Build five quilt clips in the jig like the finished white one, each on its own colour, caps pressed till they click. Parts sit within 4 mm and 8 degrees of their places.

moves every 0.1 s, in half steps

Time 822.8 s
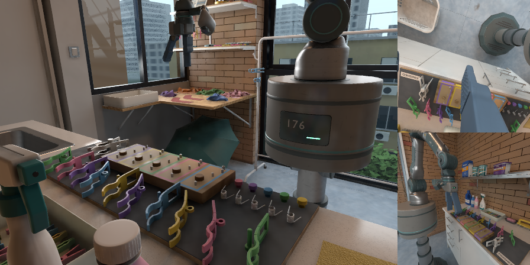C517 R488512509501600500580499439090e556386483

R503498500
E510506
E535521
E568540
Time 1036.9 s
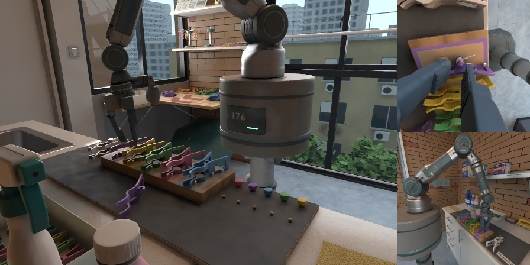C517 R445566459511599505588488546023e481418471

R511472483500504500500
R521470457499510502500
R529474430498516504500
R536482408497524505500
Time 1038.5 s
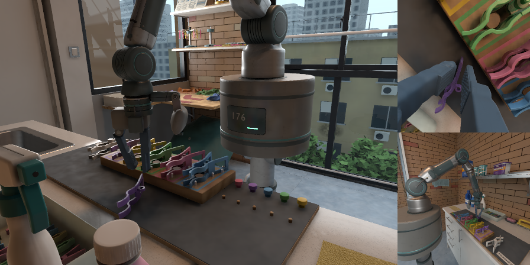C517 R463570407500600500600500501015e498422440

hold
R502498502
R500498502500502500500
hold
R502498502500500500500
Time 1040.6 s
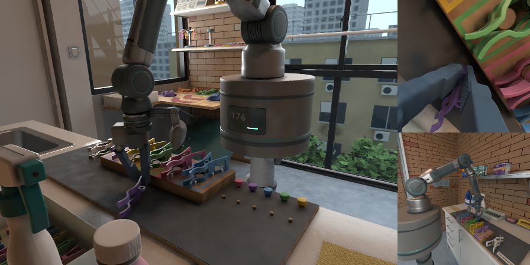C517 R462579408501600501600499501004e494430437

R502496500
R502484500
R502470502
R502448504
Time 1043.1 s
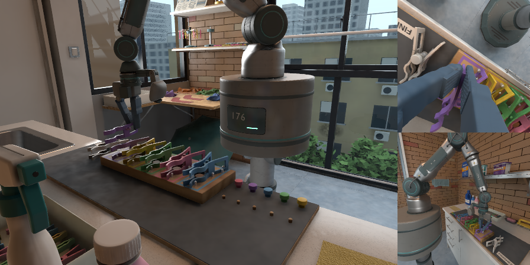C517 R444560473502600499593498464004e484410483

hold
R504508500
R508518499
R506526500501498502500
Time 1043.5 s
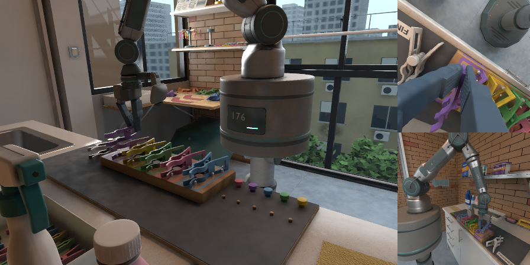C517 R445563473502600500593498465004e483411482

R504528499
R503528501
R503528501
R503524501
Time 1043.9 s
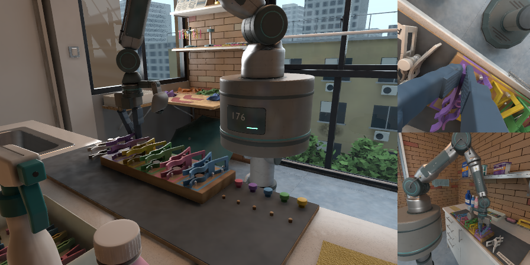C517 R445570473502600500594498465004e480416481

R504518501
R502510499
R503504501
R503500501
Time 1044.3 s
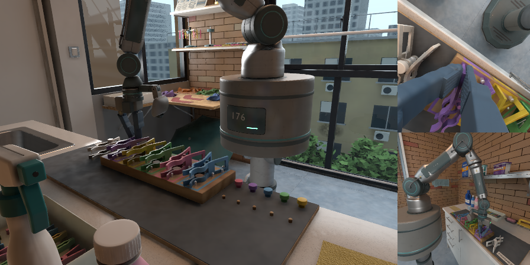C517 R445572473502600500594498465004e478418481

hold
hold
R502498499500500500510
R502498499500500500509
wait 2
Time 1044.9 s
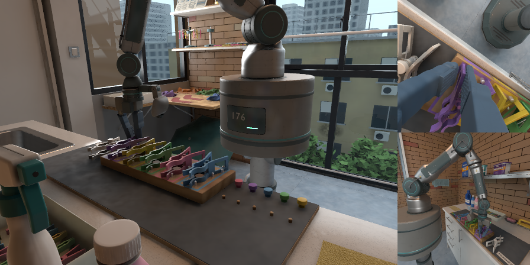C517 R445573473502600500594498465015e478419481

R504498501
hold
R504490501
R504478501
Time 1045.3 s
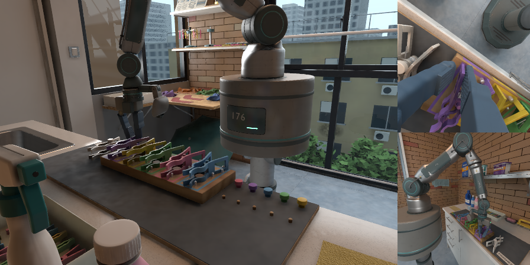C517 R445572473502600500594498465015e478418481

R506460500500500500515
R506440500
R516436490500504500500
R535450472500510500500
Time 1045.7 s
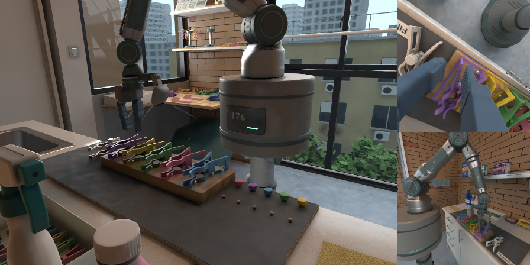C517 R446562472502600500593498464030e485410481

R556468451500524500500
R573478434500542500500
R583484428500556500500
R587488428498562501500
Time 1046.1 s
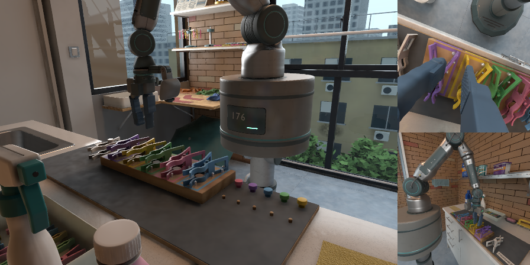C517 R460557459501600500580499440030e494404473

R586492428498566501500
R587496426499566499500
R585500425498566499500
R586504424498566499500
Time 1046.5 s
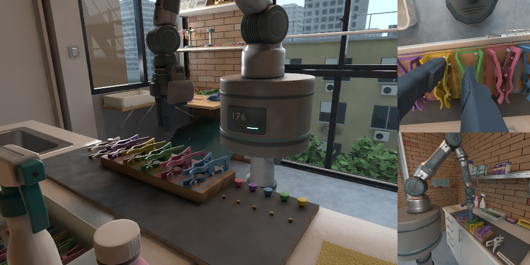C517 R478556444500600500542500409030e504401462

R586506426498564499500
R588508426498564499500
R587510426498566500500
R587514425498566498500
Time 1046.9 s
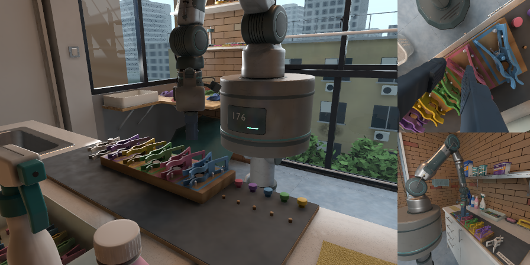C517 R495558428499600500496500400030e515402449

R585518427500564498500
R584522428500564498500
R580528431498558499500
R573534437497548499500
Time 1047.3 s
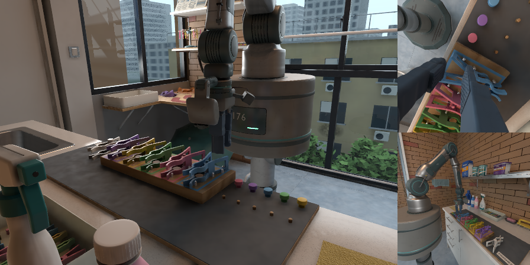C517 R513563412500600501452501412030e526406436

R557536451499532498500
R537534469499518498500
R518526484
R506516495
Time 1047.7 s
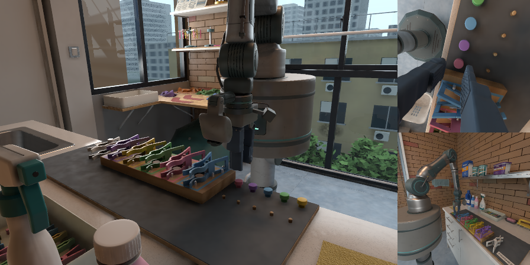C517 R521570405500600501438501421030e531413427

R500508500
R500504503
hold
hold
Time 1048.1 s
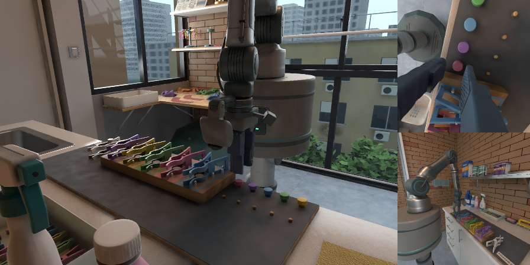C517 R522572404500600501438501421030e530414426

hold
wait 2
R497498502
hold
R498498504
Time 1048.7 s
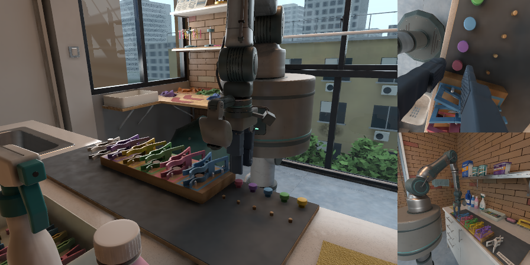C517 R521572404500600500438501421030e530414426

hold
hold
R498510501
R497524502500502500500
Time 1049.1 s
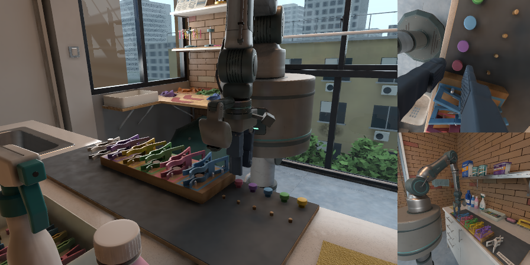C517 R521573404500600500438500421030e530415425

R498536504
R499538506
R501530504
R501518504
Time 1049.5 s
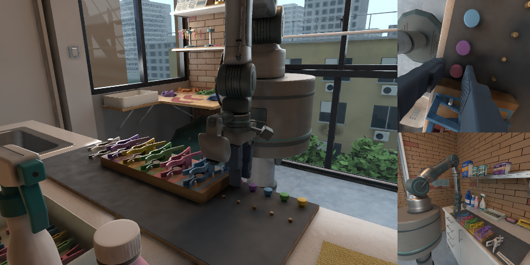C517 R521581405500600501438501422030e527422421

R501510504
R501506504
hold
hold
R501498502500500500470
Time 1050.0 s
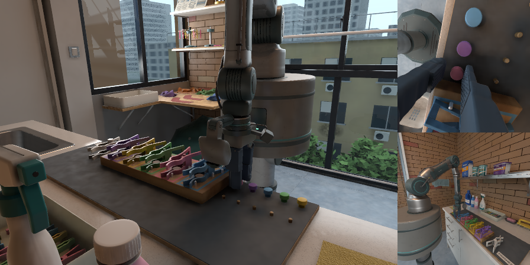C517 R521582405500600501438501422030e527423420

hold
hold
hold
R500496503
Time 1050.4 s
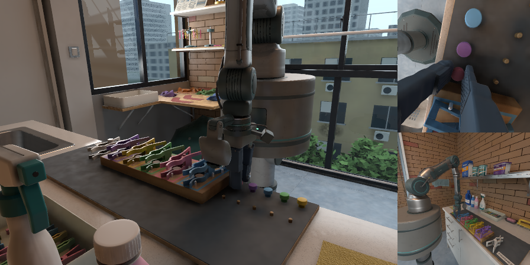C517 R521582405500600501438501422018e527423420

R500486503
R500472503
R500452503
R497434505
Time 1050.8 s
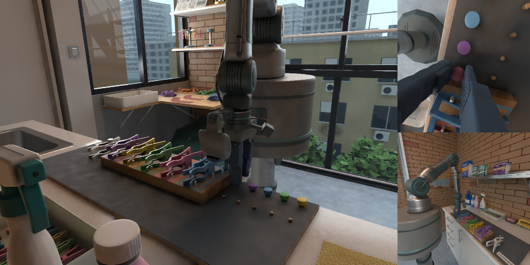C517 R521577405500600500438500422018e528419423

R478430515498500501500
R456436525
R432448536498500501500
R418460541
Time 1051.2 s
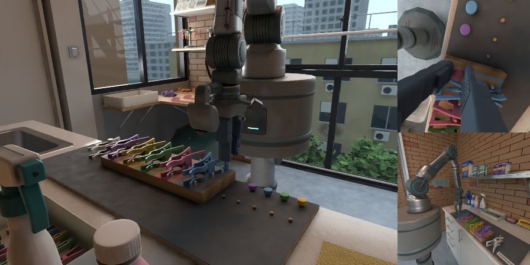C517 R512564409500600499438499422018e525408434

R411474545498500504500
R409484546498500504500
R417494543498500504500
R429500536
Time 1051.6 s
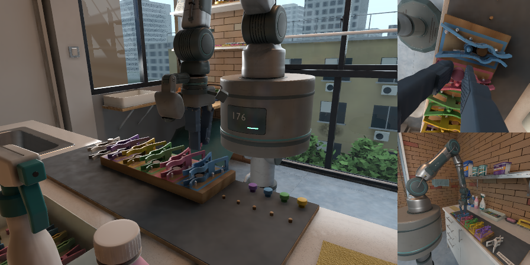C517 R494560418498600497438497422018e514405444

R451506525
R470510516
R486510508
R495508504
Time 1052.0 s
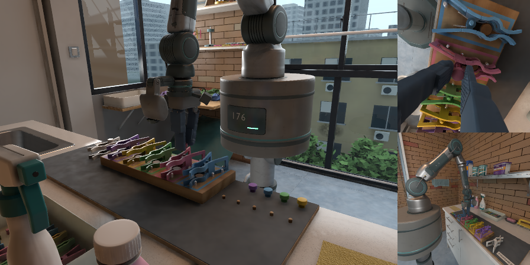C517 R486562422498600497438497422018e509407446

R501504502
R501500502498500501500
hold
R501498502
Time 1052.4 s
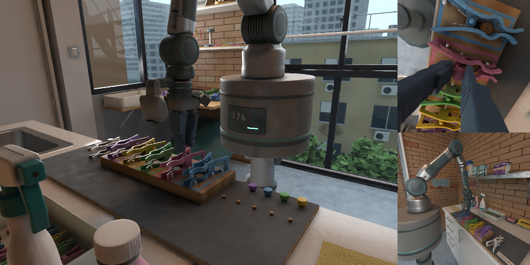C517 R486563422497600497438496422018e508408446

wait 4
R504498502
hold
R503498500
R503498500
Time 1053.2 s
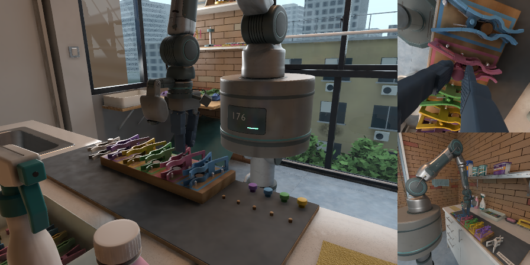C517 R486563422497600497438496422018e508408446

hold
hold
R501504502
R503510500
R503512500
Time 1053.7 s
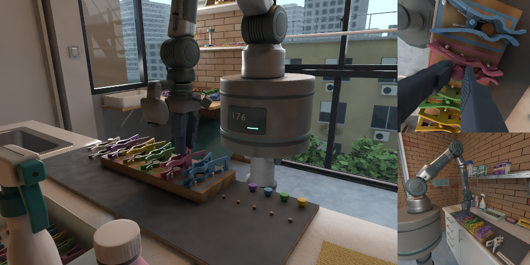C517 R486565422497600497438496422018e508409445

R503510500
R501506502
R501504502
hold
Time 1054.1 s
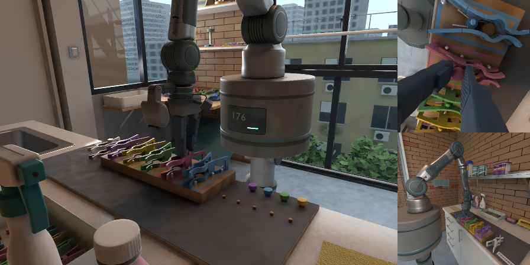C517 R486566422497600497438496422018e507410444

hold
hold
R501502502500500500512
hold
hold
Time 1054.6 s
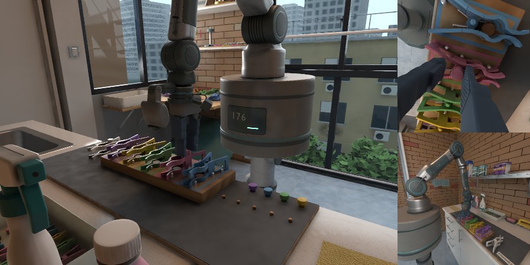C517 R486566422497600497438496422030e507410444

hold
R501496502
R500488500
R501480502
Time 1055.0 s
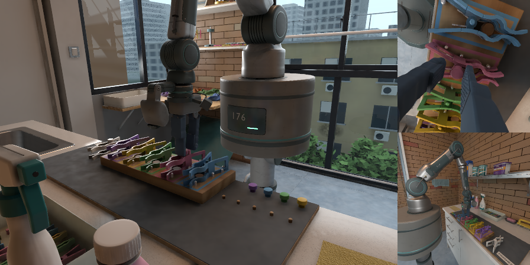C517 R486565422497600497438496422030e507410444

R504478505502500499500
R509484511503500498500
R515492519505500496500
R516500520505500496500
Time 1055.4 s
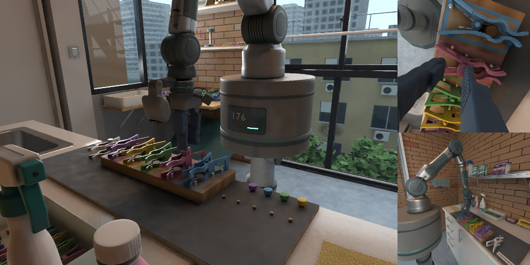C517 R488563424499600499438499422030e509407446

R511506514503500498500
R505512506
R501516502
R503522500
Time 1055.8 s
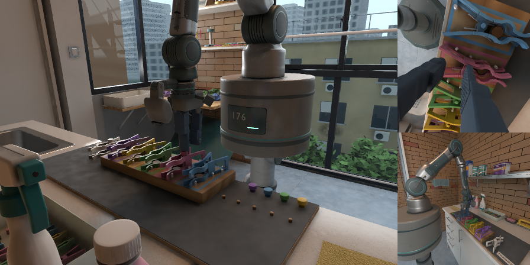C517 R489564426500600500438500422030e508408446

R503526500502500499500
R503528500
hold
hold
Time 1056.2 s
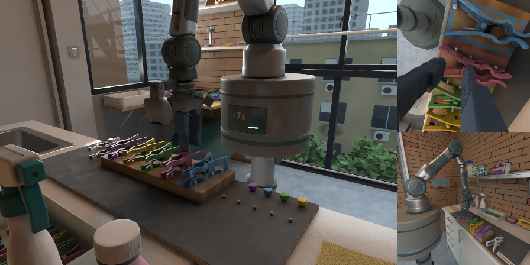C517 R489564425500600500438500422030e508408445

R503514500
R503500500
R507478499
R513456495
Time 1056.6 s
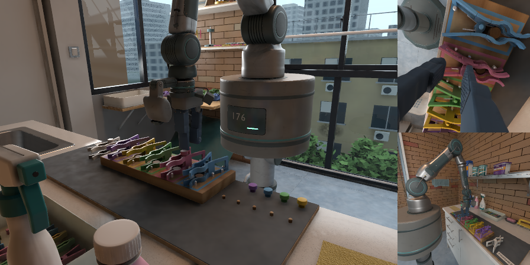C517 R489561425500600501438501422030e509407446

R538452480
R562466462
R582484446
R590492440
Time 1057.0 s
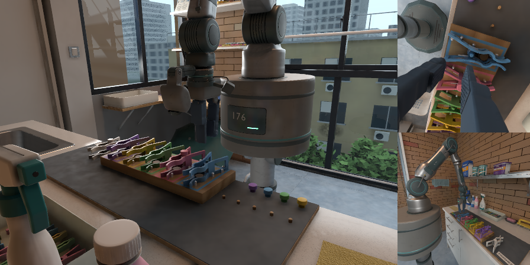C517 R502555416500600501438501422030e520402445

R593500437
R593504437
R594510439
R593514437
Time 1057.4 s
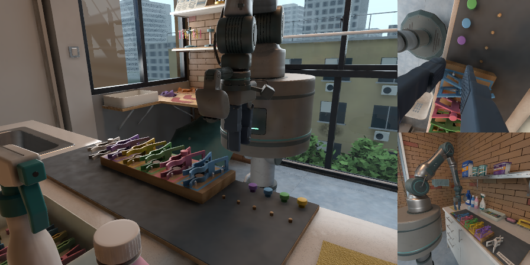C517 R522557402499600501438501422030e533403436

R592522438
R590528440
R579536446
R568542454
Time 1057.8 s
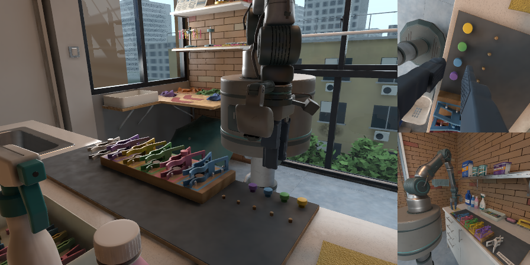C517 R540564390499600502438501422030e545410426

R545540470498500497500
R525534486
R509522495
R503512500
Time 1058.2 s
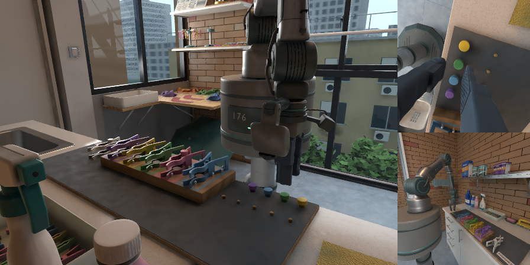C517 R545571386500600501438501422030e549416420

R500504500
hold
hold
R500498503
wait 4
R498498504
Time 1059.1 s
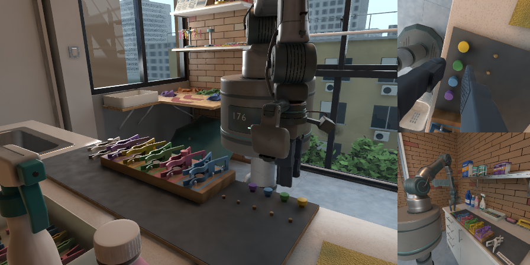C517 R545571386501600500438501422030e549417419

R497498505
hold
hold
hold
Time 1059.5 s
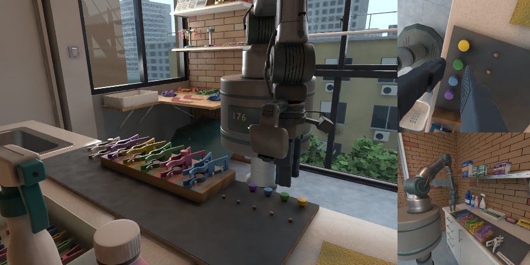C517 R544571386501600500438501422030e549417419

R498510501
R498524501
R497536502
R498540501
